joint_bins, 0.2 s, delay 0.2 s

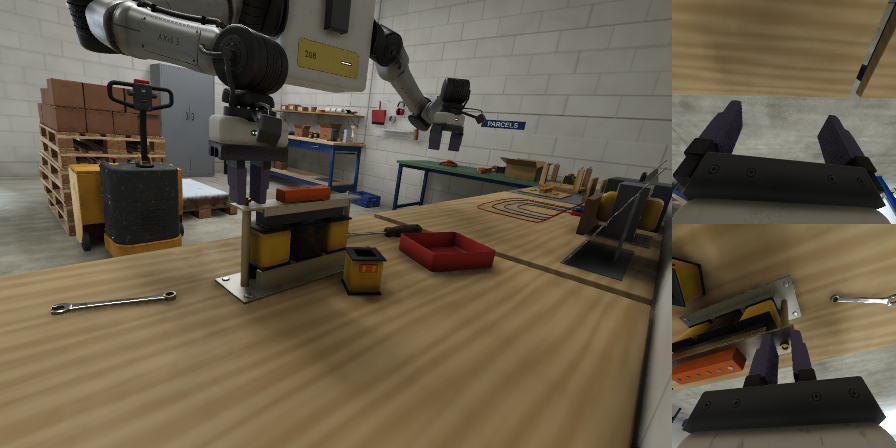R joints 50 58 -66 91 69 -80 -150, 507 -401 149, 0 0 -100, 1 -100 0, 19. L joints -25 58 13 144 60 -104 39, 249 373 228, 0 0 -100, 0 -100 0, 94. Torso joints 527. Base. Camera 962 -583 252, -77 58 -27, 58 81 10

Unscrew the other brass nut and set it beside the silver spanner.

126 127 132 127 127 126 162 46 128 128 128 128 128 128 128 255 128 128 128 128
